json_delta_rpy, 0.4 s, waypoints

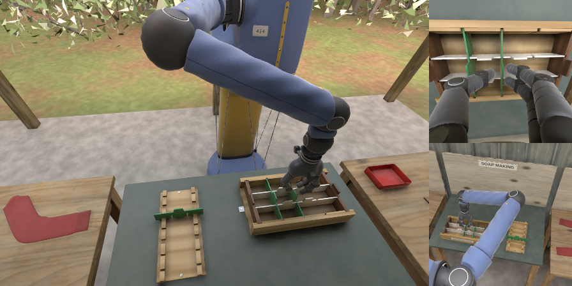R 714 -11 938, -2 7 -100, 7 100 7, 20, tips 0 -23 177, 15 20 178, -15 19 178. Base. Camera 1088 -394 1605, -69 11 -71, 14 99 2

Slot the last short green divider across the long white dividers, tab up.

{"arm": {"position": {"x": -0.3, "y": -145.9, "z": 22.2}, "rotation": {"roll": -1.2, "pitch": -0.1, "yaw": -27.8}, "grip": 0.17, "thumb": {"thumb_x": 0.0, "thumb_y": -2.7, "thumb_z": -0.2}, "index": {"index_x": 0.0, "index_y": 3.6, "index_z": -0.1}, "middle": {"middle_x": 0.0, "middle_y": 3.6, "middle_z": 0.0}}}
